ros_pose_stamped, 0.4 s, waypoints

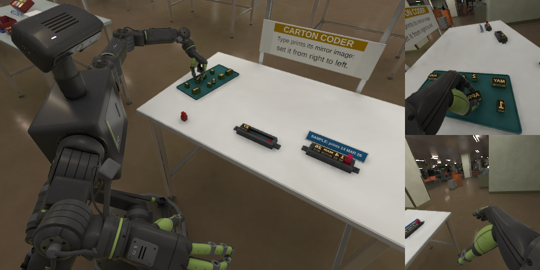R 319 -424 265, 63 37 -68, 65 -73 20, 96, tips 15 -12 123, 21 106 124, 4 106 125, -13 107 122, -28 104 102. L 409 485 35, -20 -42 -89, -90 43 0, 6, tips 15 -34 124, 15 -65 125, 7 -44 66, -10 -40 59, -21 -40 53. Base. Camera 309 -611 705, 7 71 -70, 99 -13 -3
right_pose: {position: {x: 0.3186, y: -0.4239, z: 0.2651}, orientation: {x: -0.842, y: -0.361, z: -0.397, w: 0.051}}
right_gripper: {position: 0.0960}
right_thumb: {thumb_x: 0.0149, thumb_y: -0.0120, thumb_z: 0.1231}
right_index: {index_x: 0.0211, index_y: 0.1056, index_z: 0.1242}
right_middle: {middle_x: 0.0039, middle_y: 0.1063, middle_z: 0.1253}
right_ring: {ring_x: -0.0125, ring_y: 0.1067, ring_z: 0.1216}
right_little: {little_x: -0.0282, little_y: 0.1043, little_z: 0.1022}
left_pose: {position: {x: 0.4093, y: 0.4846, z: 0.0347}, orientation: {x: 0.521, y: -0.820, z: 0.126, w: 0.200}}
left_gripper: {position: 0.0058}
left_thumb: {thumb_x: 0.0151, thumb_y: -0.0338, thumb_z: 0.1238}
left_index: {index_x: 0.0152, index_y: -0.0654, index_z: 0.1251}
left_middle: {middle_x: 0.0067, middle_y: -0.0438, middle_z: 0.0663}
left_ring: {ring_x: -0.0096, ring_y: -0.0400, ring_z: 0.0588}
left_little: {little_x: -0.0212, little_y: -0.0399, little_z: 0.0533}
base: {forward: 0.0000, left: 0.0000, turn_left: 0.000}

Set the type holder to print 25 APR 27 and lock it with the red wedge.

right_pose: {position: {x: 0.3186, y: -0.4240, z: 0.2651}, orientation: {x: -0.842, y: -0.361, z: -0.398, w: 0.051}}
left_pose: {position: {x: 0.4205, y: 0.4561, z: 0.0647}, orientation: {x: 0.535, y: -0.811, z: 0.130, w: 0.198}}
left_gripper: {position: 0.0000}
left_thumb: {thumb_x: 0.0203, thumb_y: -0.0721, thumb_z: 0.1032}
left_index: {index_x: 0.0233, index_y: -0.0254, index_z: 0.1041}
left_middle: {middle_x: 0.0067, middle_y: -0.0448, middle_z: 0.0632}
left_ring: {ring_x: -0.0097, ring_y: -0.0408, ring_z: 0.0573}
left_little: {little_x: -0.0212, little_y: -0.0409, little_z: 0.0514}
base: {forward: -0.0001, left: 0.0001, turn_left: 0.000}
